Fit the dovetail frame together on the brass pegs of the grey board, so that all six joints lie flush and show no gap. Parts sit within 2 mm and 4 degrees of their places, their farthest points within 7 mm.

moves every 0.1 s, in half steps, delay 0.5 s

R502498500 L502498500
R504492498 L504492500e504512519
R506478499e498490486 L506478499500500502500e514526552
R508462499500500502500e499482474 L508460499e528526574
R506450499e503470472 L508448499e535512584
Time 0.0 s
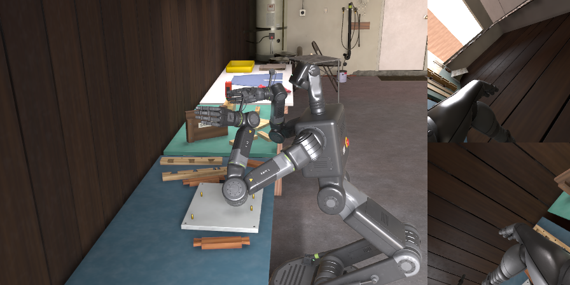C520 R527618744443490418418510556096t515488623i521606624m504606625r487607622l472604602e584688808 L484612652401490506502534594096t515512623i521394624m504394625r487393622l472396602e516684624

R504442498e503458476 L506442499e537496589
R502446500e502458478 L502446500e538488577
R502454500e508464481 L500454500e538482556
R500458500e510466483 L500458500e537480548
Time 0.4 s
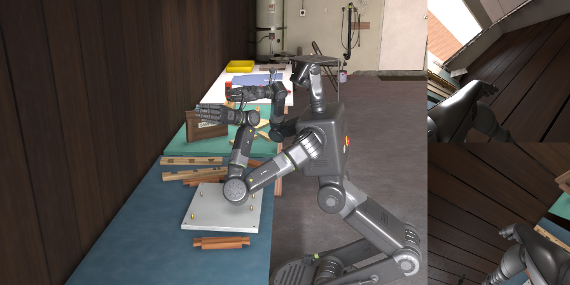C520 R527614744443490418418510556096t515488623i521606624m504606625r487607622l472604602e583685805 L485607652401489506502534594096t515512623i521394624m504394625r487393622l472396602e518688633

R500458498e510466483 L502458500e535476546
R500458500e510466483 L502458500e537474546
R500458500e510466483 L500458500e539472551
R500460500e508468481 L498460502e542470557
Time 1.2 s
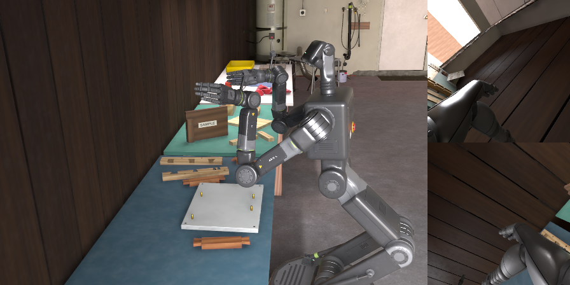C520 R527594744443489418418510556096t515488623i521606624m504606625r487607622l472604602e586669798 L485587652401489506502534594096t515512623i521394624m504394625r487393622l472396602e533679659

hold
L500496498500500500500
hold
hold
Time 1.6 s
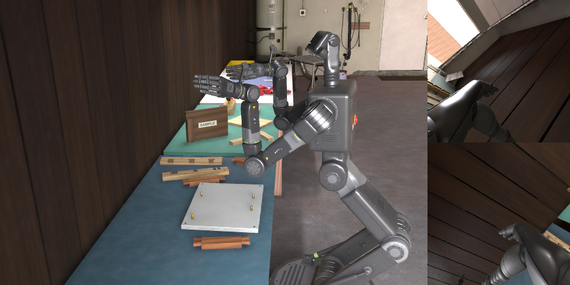C520 R527589745443489418418510556096t515488623i521606624m504606625r487607622l472604602e588666793 L485583652401489505501534594096t515512623i521394624m504394625r487393622l472396602e543675672

Le493498487
Le477500453
Le464496426
Le461492415
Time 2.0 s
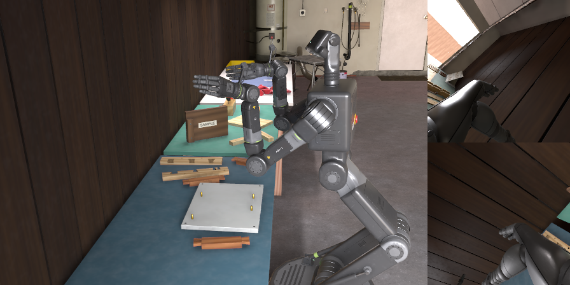C520 R527589745443490418418511556096t515488623i521606624m504606625r487607622l472604602e588666793 L484583652401490506502535594096t515512623i521394624m504394625r487393622l472396602e544675673

Le463484413
Le465478414
Le467474416
L502498498e470468420
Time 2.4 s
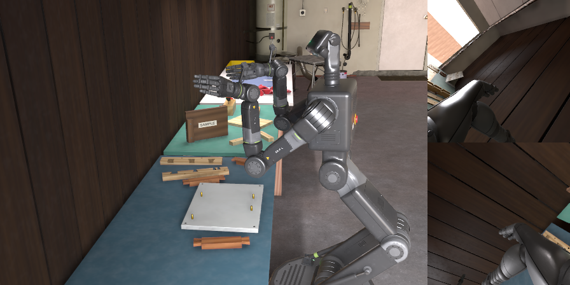C520 R527589745443490418418510556096t515488623i521606624m504606625r487607622l472604602e588666793 L485583652401489505501534594096t515512623i521394624m504394625r487393622l472396602e540675664

Le472462423
L502498498e476458425
Le482464442
hold
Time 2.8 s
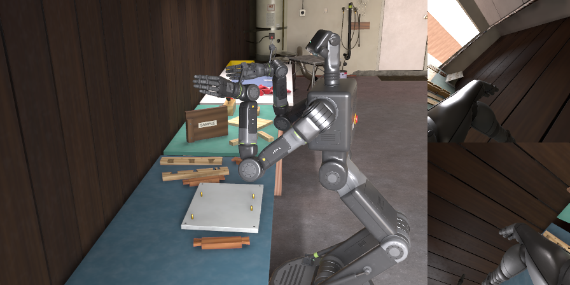C520 R527589744443490418418510556096t515488623i521606624m504606625r487607622l472604602e588666793 L484583652401489506501534594096t515512623i521394624m504394625r487393622l472396602e533671646

hold
hold
hold
hold
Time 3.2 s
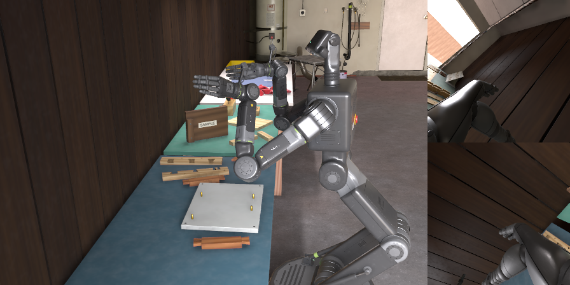C520 R527589744443490418418510556096t515488623i521606624m504606625r487607622l472604602e588666793 L484583652401489506501534594096t515512623i521394624m504394625r487393622l472396602e528664631

L503508510t500497501i500503501m500503500r500503500l500502501
L501522524500500498500t500492501i500508501m500509500r500509500l500506503
L499540546497502494500t500488501i500511501m500512500r500512500l500508504e510518517
L499552564491504489500t500488500i500512500m500512500r500512500e520532534
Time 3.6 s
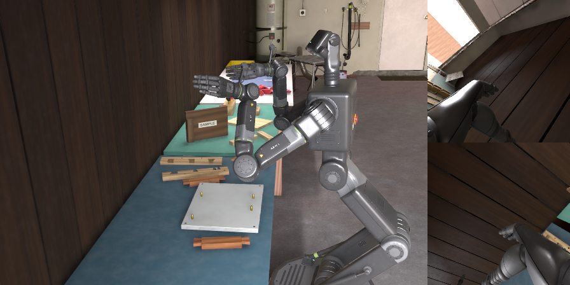C520 R527589744443490418418510556096t515488623i521606624m504606625r487607622l472604602e588666793 L484583652401489506502534594096t515512623i521394624m504394625r487393622l472396602e528663631

L498558574484508482500t500496500i500501500m500501500r500506500l501505502e527542547
L498558572478512478500t500487501i500506501m500504500r500506500l501506503
L499554564475514473500t500497500i500502500r500502500
L498544554475514475500t500497500m500505500r500503500
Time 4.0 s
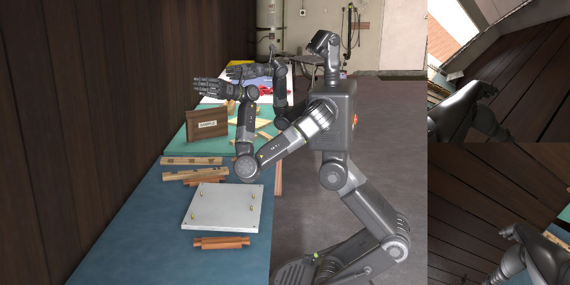C520 R527589744443490418418510556096t515488623i521606624m504606625r487607622l472604602e588665793 L484588657401492506503535594087t515504625i521403626m504402625r488402622l472401605e529665633

L499538548475514475500i500501499m500504500
L497536544472514477500t500494500i500502500m500502500
L497534544470516479500t501479498i500509500m500505499r500501500e496498498
L497534542470518479500t500498500i500502500m500501500e494496495
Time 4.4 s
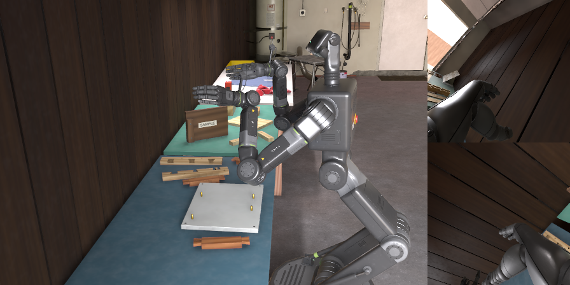C520 R527589745443490418418510556096t515488623i521606624m504606625r487607622l472604602e588666793 L483601672401508514516547587068t515493625i521410626m504408625r488410622l473408608e533672640

L499534542470518481500t500507500i500499500e496496498
L499534542470518481500e498496500
L497534542470518483500m500499500e498496498
L497534544469518485500e496494498
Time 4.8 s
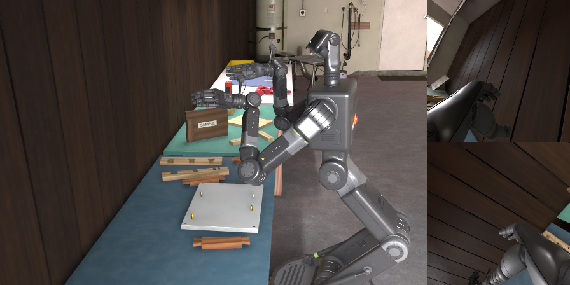C520 R527589744443490418418510556096t515488623i521606624m504606625r487607622l472604602e588666793 L482610683406528520533559574059t515487625i521413626m504412625r488411622l473409609e534673642

L497534542469518487500
R502498498 L497534542469520487500
L497532542471520489500
L497532542469522489500
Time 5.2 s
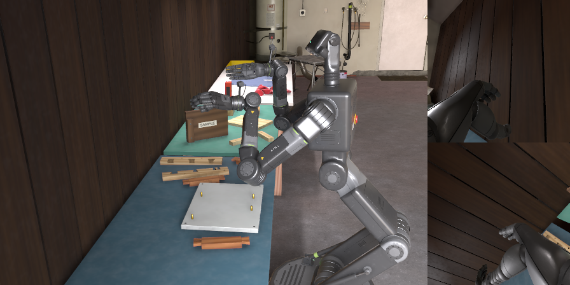C520 R527589744443490418418510556096t515488623i521606624m504606625r487607622l472604602e588665793 L482618692414546523551567554066t515493625i521412626m504413625r488412622l473409609e533672642

L499532542469522491500
L497534542469522491500
L498534540469522493500
L498532540468522495500e489484495
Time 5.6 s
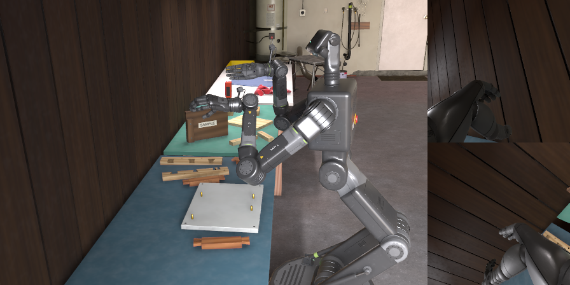C520 R527589744443490418418510556096t515488623i521606624m504606625r487607622l472604602e588666793 L481626701423559523563571531066t515494625i521412626m504412625r488412622l473409609e532671641

L500530540470522495500e489484495
L500532540470522495500e490486497
L500532540470524497500e490488499
L498532540470524499500e490486499
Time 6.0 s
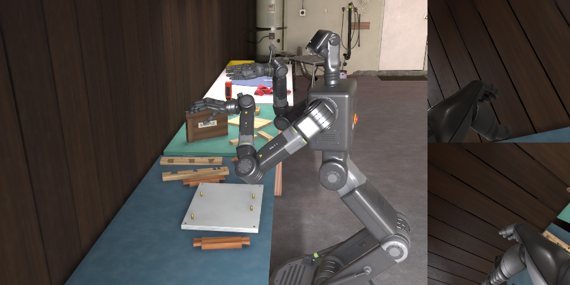C520 R527589744443490418418510556096t515488623i521606624m504606625r487607622l472604602e588665793 L480634710430569519571570503066t515494625i521412626m504412625r488412622l473409609e531669641

L498534538470524499500
L500532538470526499500
L500532538470526501500
L500530538472526503500
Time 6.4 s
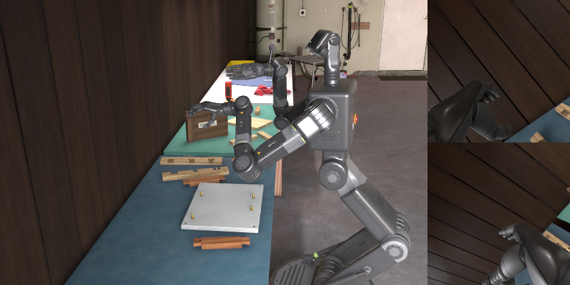C520 R527589744443490418418510556096t515488623i521606624m504606625r487607622l472604602e588666793 L480642719436575514571566476066t515494625i521412626m504412625r488412622l473409609e529666640

L500532540474526503500
L500532540474526503500
L500532538474526503500
L500532536472528503500
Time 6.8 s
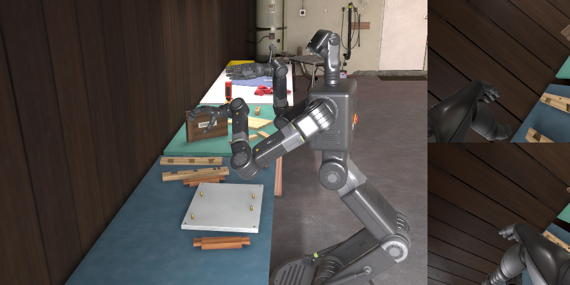C520 R527589744443490418418510556096t515488623i521606624m504606625r487607622l472604602e588665793 L479649727438578508565557449066t515494625i521412626m504412625r488412622l473409609e527663641

L500530536473528505500
L500532536473528507500
L500532536475528507500
L500532536475528507500
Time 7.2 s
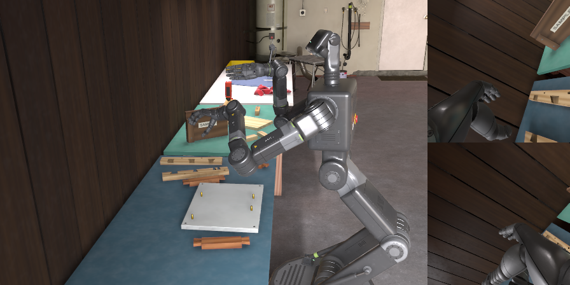C520 R527589744443490418418510556096t515488623i521606624m504606625r487607622l472604602e588665793 L479657736437578504552545428066t515494625i521412626m504412625r488412622l473409609e525660643

L500532536475530507500
L500534538477530508500
L498540540477530510500
L497548544477530510500e495482530
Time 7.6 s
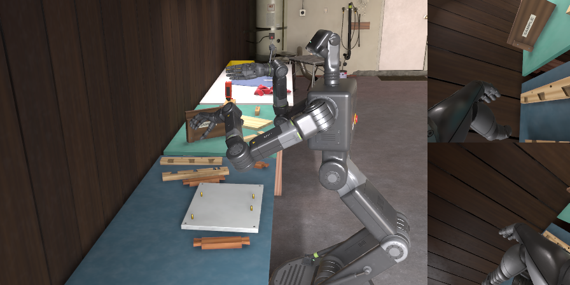C520 R527589744443490418418510556096t515488623i521606624m504606625r487607622l472604602e588665793 L478664744434575501534531411066t515494625i521412626m504412625r488412622l473409609e523656646

L493562549479528510500e498486538
L488572551481526508500e503490545
L484578538487518507500e508500539
L481570522494510503500
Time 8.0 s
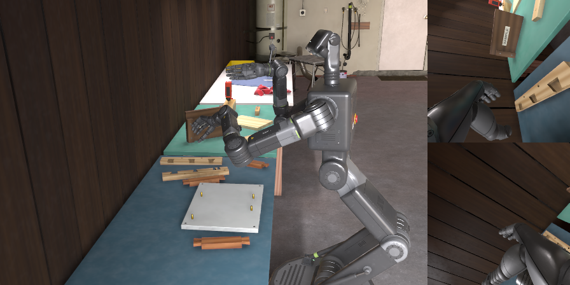C520 R527589744443490418418510556096t515488623i521606624m504606625r487607622l472604602e588665793 L477672752430572502512515402066t515494625i521412626m504412625r488412622l473409609e522653651

L485552506498506502500
L494528501
L498510498
hold
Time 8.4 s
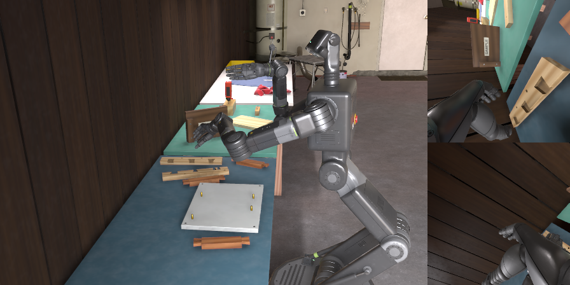C520 R527589745443490418418511556096t515488623i521606624m504606625r487607622l472604602e588665793 L475686762427568505494501400066t515494625i521412626m504412625r488412622l473409609e522650659

hold
hold
hold
hold
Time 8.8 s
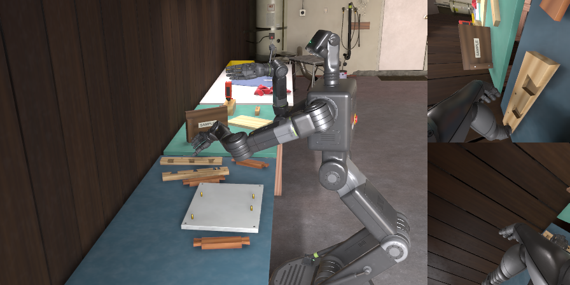C520 R527589745443490418418510556096t515488623i521606624m504606625r487607622l472604602e588665793 L472694764426567506491500400066t515494625i521412626m504412625r488412622l473409609e523653662

hold
L500494496
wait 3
L504494498
L506492499500500498500
L504492498
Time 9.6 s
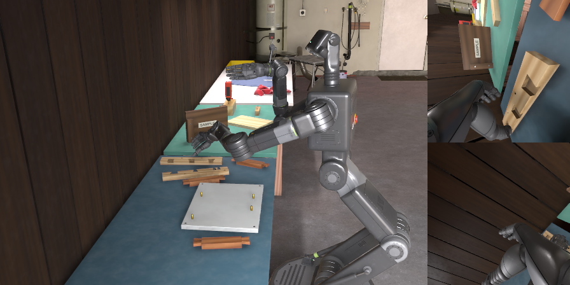C520 R527589745443490418418510556096t515488623i521606624m504606625r487607622l472604602e588665793 L472694764426567506491500400066t515494625i521412626m504412625r488412622l473409609e523652661

L504492498
hold
hold
hold
hold
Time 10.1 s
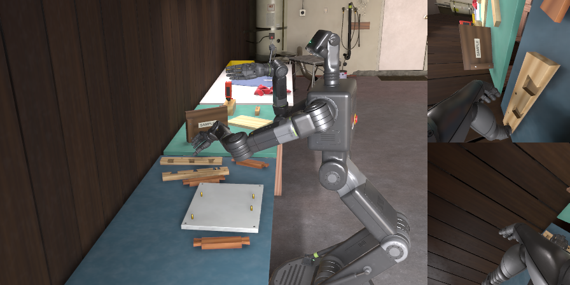C520 R527589745443490418418510556096t515488623i521606624m504606625r487607622l472604602e588665793 L473693764427568506491500400066t515494625i521412626m504412625r488412622l473409609e523652661

hold
L494504499500500496500
L484512502499500492500
L475518503500500486500
L474524503498500478500
L470532503497500474500
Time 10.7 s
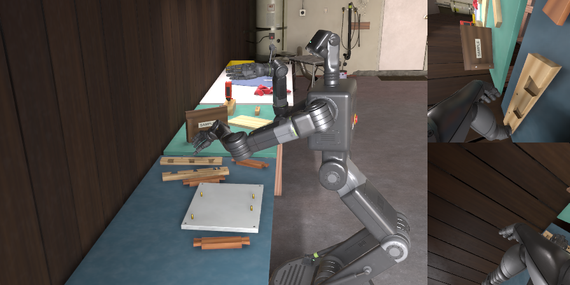C520 R527589745443490418418510556096t515488623i521606624m504606625r487607622l472604602e588665793 L473693764427568506491500400066t515494625i521412626m504412625r488412622l473409609e523652661

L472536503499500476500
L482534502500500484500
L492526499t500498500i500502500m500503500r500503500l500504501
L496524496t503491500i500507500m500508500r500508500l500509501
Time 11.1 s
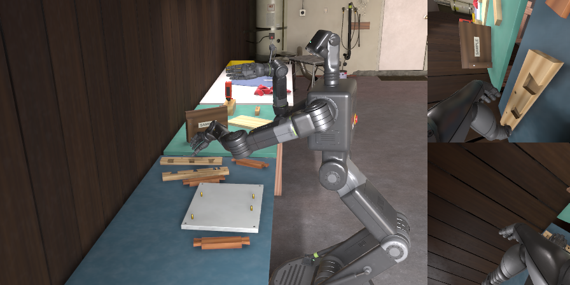C520 R527589745443490418418510556096t515488623i521606624m504606625r487607622l472604602e588665793 L469696764433574506491500400066t515494625i521412626m504412625r488412622l473409609e523650665

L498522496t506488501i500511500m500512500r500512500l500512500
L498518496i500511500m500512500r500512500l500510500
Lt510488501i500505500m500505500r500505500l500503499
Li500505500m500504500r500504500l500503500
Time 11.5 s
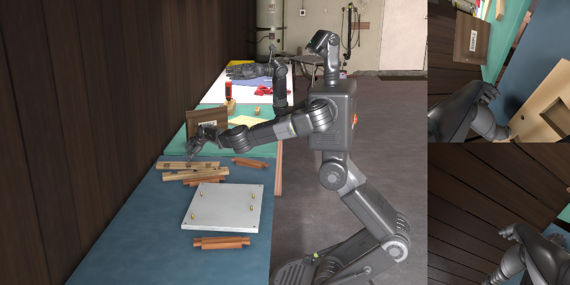C520 R527589745443490418418510556096t515488623i521606624m504606625r487607622l472604602e588665793 L465703765444583505491500400069t510496624i521412626m504412625r488412622l473409609e526648673

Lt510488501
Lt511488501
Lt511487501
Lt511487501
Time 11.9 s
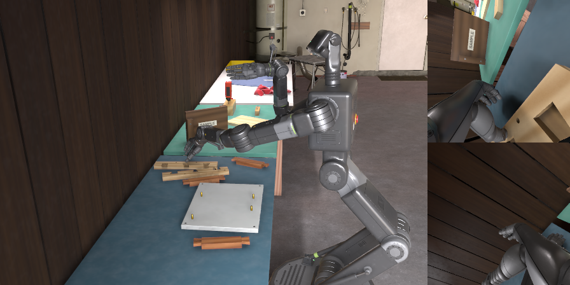C520 R527589744443490418418510556096t515488623i521606624m504606625r487607622l472604602e588666793 L464704765443582504492499400055t505494623i521424626m504425625r488425622l473423609e526648675

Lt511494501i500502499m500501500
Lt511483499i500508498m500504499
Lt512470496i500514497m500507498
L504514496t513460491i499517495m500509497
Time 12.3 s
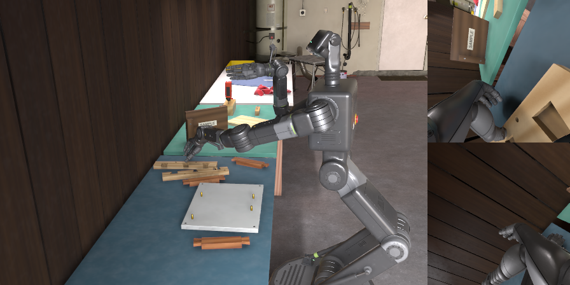C520 R527589744443490418418510556096t515488623i521606624m504606625r487607622l472604602e588666793 L464704765443582503492498400049t504492623i521427626m504427625r488427622l473425609e526648675

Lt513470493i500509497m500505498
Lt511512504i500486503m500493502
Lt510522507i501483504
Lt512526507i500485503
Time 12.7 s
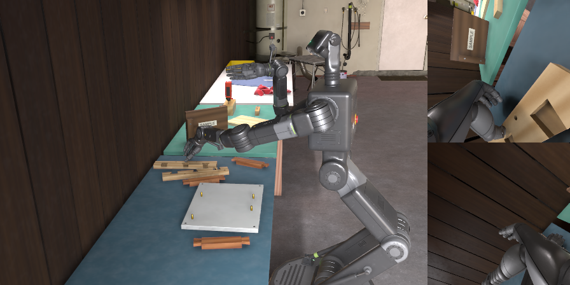C520 R527589744443490418418510556096t515488623i521606624m504606625r487607622l472604602e588666793 L464704765443582504492499400040t503486623i521432624m504430625r488427622l473425609e526648675

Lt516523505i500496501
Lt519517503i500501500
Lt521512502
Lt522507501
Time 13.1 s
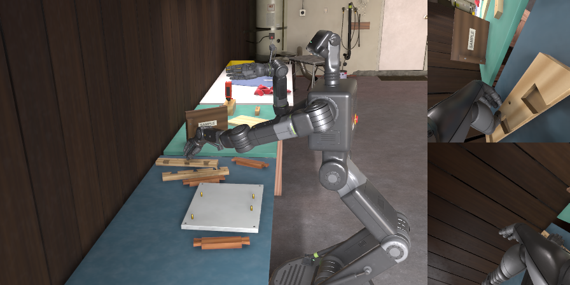C520 R527589744443490418418510556096t515488623i521606624m504606625r487607622l472604602e588666793 L464704766443582505491500400015t507463619i521435624m504432624r488427622l473425609e526649674

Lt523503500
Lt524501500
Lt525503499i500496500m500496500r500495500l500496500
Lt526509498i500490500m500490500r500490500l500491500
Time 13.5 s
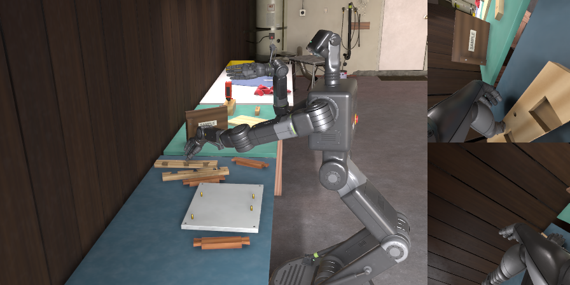C520 R527589745443490418418510556096t515488623i521606624m504606625r487607622l472604602e588666793 L464704766443582505491500400043t507485625i521426626m504427625r488427622l473425609e526648675

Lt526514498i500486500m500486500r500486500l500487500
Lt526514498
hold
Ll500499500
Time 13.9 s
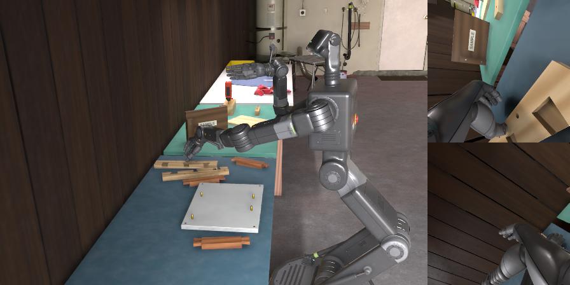C520 R527589745443490418418510556096t515488623i521606624m504606625r487607622l472604602e588666793 L464703766442582505491499400045t509487625i521427626m504427625r488427622l473425609e526648675

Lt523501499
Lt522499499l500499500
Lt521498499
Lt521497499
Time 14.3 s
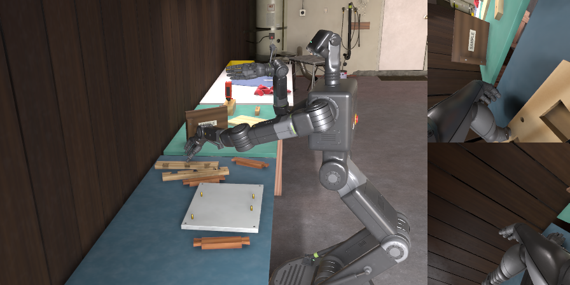C520 R527589745443490418418510556096t515488623i521606624m504606625r487607622l472604602e588666793 L464703766442582504491498400071t514499624i521413626m504413625r488413622l473411609e526648675

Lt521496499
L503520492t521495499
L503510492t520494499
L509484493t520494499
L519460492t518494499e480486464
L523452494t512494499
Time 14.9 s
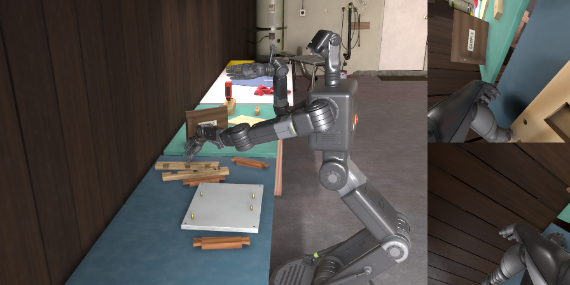C520 R527589744443490418418510556096t515488623i521606624m504606625r487607622l472604602e588666793 L464703766442582503491498400072t516499624i521412626m504413625r488412622l472410609e526647675

L523454494t494499501
L519472496t485501502
Lt484502501
Lt487501500
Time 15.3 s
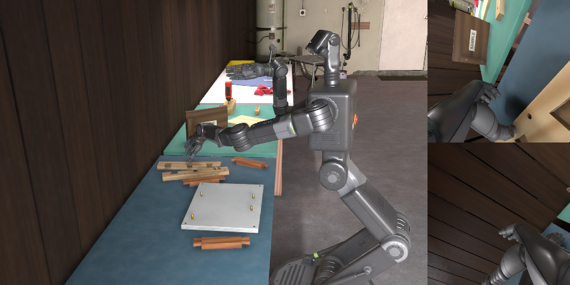C520 R527589745443490418418511556096t515488623i521606624m504606625r487607622l472604602e588665793 L465699765444583504491498400067t533494623i521412626m504413625r488412622l472410609e524646671

hold
hold
hold
hold
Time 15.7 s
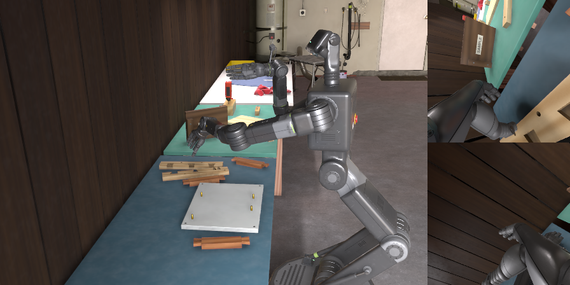C520 R527589744443490418418510556096t515488623i521606624m504606625r487607622l472604602e588665793 L469693765444583505491500400066t522494625i521412626m504413625r488412622l472410609e522644667

hold
L506498487500500504500
L511498473501500508500
L515500457502500516500
L520500448503500525500
L522500444503500526500
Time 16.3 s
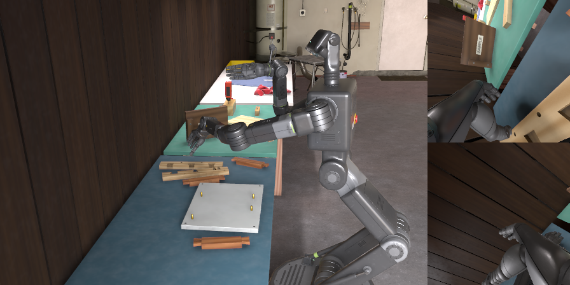C520 R527589745443490418418510556096t515488623i521606624m504606625r487607622l472604602e588665793 L469693765444583505491500400067t516494624i521412626m504413625r488412622l472410609e522644668

L524500448502502522500
L516498462501500512500
L509496477
L503496490500500502500
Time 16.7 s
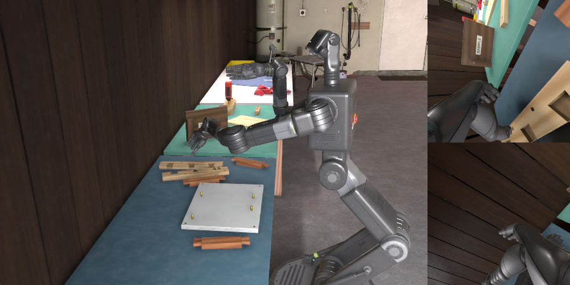C520 R527589745443490418418510556096t515488623i521606624m504606625r487607622l472604602e588665793 L470693759437577505491500400067t515494624i521412626m504413625r488412622l472410609e520647656

L502498496
hold
hold
hold
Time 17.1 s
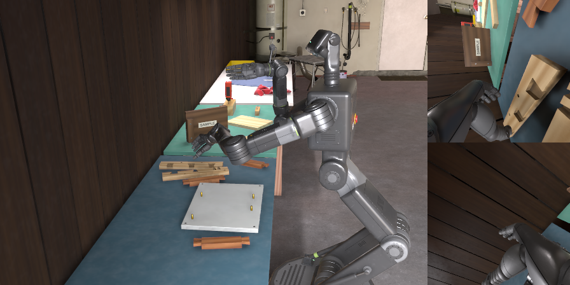C520 R527589744443490418418510556096t515488623i521606624m504606625r487607622l472604602e588665793 L474693749428569507491500400067t515494624i521412626m504413625r488412622l472410609e521651646

hold
hold
L502498500
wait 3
L494504499500500496500
L484512502499500492500
L475518503500502486500
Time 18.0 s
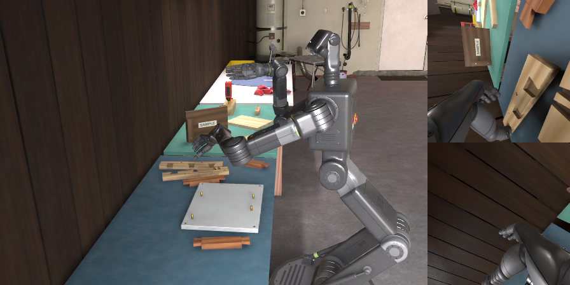C520 R527589744443490418418510556096t515488623i521606624m504606625r487607622l472604602e588665793 L474693749427568507491500400067t515494624i521412626m504413625r488412622l472410609e521651646

L472524503498502480500
L470532503497500474500
L469536505497500474500
L480532502500500484500
L492524501501500494500t500496500i500502500m500503500r500503500l500503500
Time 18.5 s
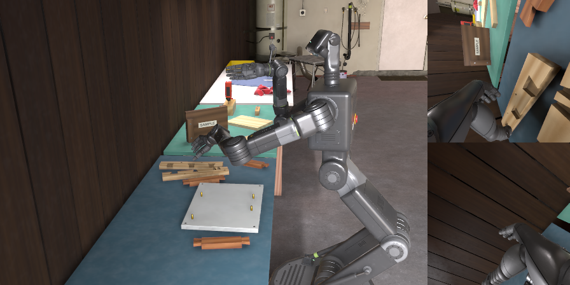C520 R527589744443490418418510556096t515488623i521606624m504606625r487607622l472604602e588665793 L472695749430571506491500400067t515494624i521412626m504413625r488412622l472410609e520650647

L498518498t500490500i500507500m500508500r500508500l500508500
L500508498t500487500i500511500m500512500r500512500l500512500
L502502498t499488500i500511500m500512500r500511500l500511500
Lt500497500i500502500m500501500r500504500l500504500
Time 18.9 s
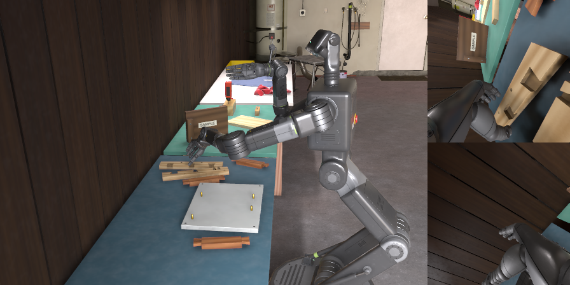C520 R527589745443490418418511556096t515488623i521606624m504606625r487607622l472604602e588665793 L466703750443582505490500400067t515494624i521412626m504413625r488412622l472410609e520647654

Lt501481497i500507499m500503499r500501500
Lt503464490i499515497m500507498
Lt504457485i499522495m500512497
Lt504460486m500514496
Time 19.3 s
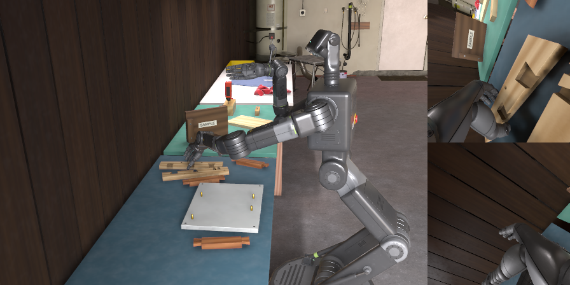C520 R527589744443490418418510556096t515488623i521606624m504606625r487607622l472604602e588665793 L465706750444583505490500400049t515485624i521421626m504421626r488422622l473420609e521648655

Lt504459484i500527493m501518495r500504500l500504500
L500496500t504461486i500526494
L500490500t503464488i500524495m501516496e496490502
L502476498t503467489i499522495e492482497
